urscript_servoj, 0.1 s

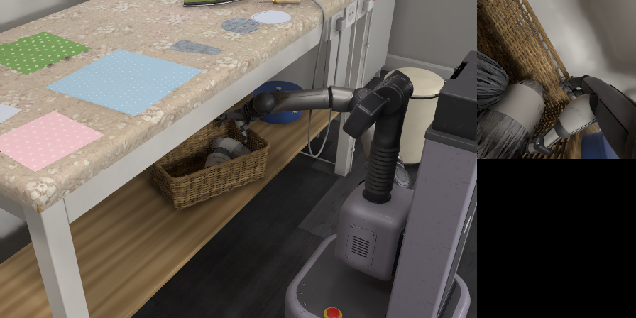R joints 129 48 53 90 76 53 -125, 626 -228 101, 17 -7 -98, 98 -13 18, 81, tips 12 -18 99, 18 96 100, 3 97 101, -11 96 99. Torso joints 104. Camera -253 1091 1060, 45 -70 -56, -84 -54 0
servoj([2.2478, 0.8379, 0.9315, 1.5758, 1.3189, 0.9328, -2.1874])
rq_move(0)
set_thumb([0.012, -0.018, 0.099])
set_index([0.018, 0.096, 0.100])
set_middle([0.003, 0.097, 0.101])
set_ring([-0.011, 0.096, 0.099])
set_torso([0.104])

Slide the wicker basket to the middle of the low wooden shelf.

servoj([2.1077, 0.6678, 0.9911, 1.2471, 1.4752, 0.8406, -2.4100])
set_middle([0.003, 0.096, 0.101])
set_ring([-0.012, 0.099, 0.097])
